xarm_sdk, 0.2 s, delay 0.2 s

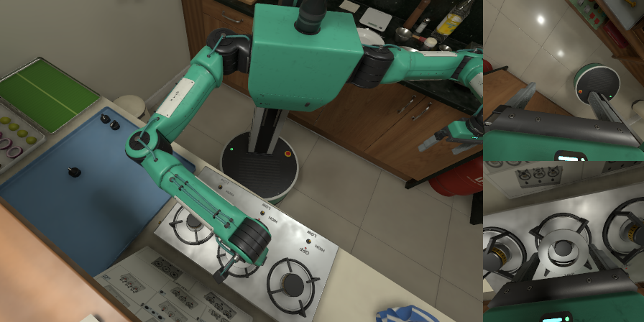R 660 -141 138, 0 -1 -100, -47 -88 1, 99. L 312 505 245, 0 0 -100, 0 -100 0, 110. Base. Camera 726 -186 833, -46 4 -89, -6 100 7
right.set_servo_cartesian([659.8, -140.7, 137.7, 179.5, -0.3, -28.2])
right.set_gripper_position(766)
left.set_servo_cartesian([312.3, 504.8, 244.7, -180.0, 0.1, 0.0])
left.set_gripper_position(850)
base.move(0.0, 0.0, 0.0)

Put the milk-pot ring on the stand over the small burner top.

right.set_servo_cartesian([658.9, -140.3, 135.0, 179.5, -0.4, -28.7])
right.set_gripper_position(690)
